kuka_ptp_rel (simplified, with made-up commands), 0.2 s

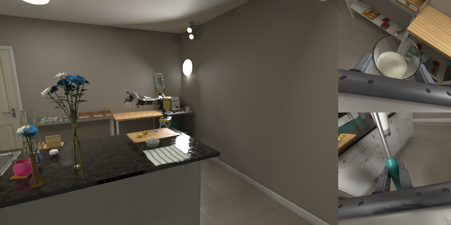R joints 52 60 -47 121 -74 43 -29, 432 -83 217, 28 88 -37, 95 -31 0, 19. L joints 99 68 -79 123 -102 55 32, 493 183 289, 70 -41 -58, -50 -86 1, 73. Torso joints 467. Base. Camera -523 2634 608, 16 -97 -18, -99 -16 -1

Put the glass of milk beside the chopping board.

R: PTP_REL {A1 -0.07, A2 0.09, A3 0.06, A4 0.03, A5 0.12, A6 -0.02, A7 -0.11}
R: GRIP(0.0)
L: PTP_REL {A1 0.04, A2 -0.06, A3 0.01, A4 0.05, A5 -0.06, A6 0.07, A7 0.10}
L: GRIP(62.9)
SET_base({forward 57.8, left 2.6, turn_left 4.95})
